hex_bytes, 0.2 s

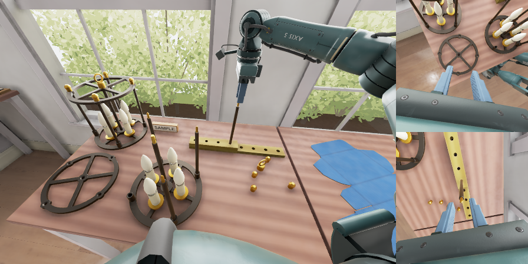R 150 247 476, 0 100 1, 13 -1 99, 30. L -512 163 245, 30 91 30, 72 -1 -69, 37. Base. Camera 518, 0 66 75, 100 0 0

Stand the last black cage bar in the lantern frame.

8087F2943800800800B9C800800800800800800A98800800800
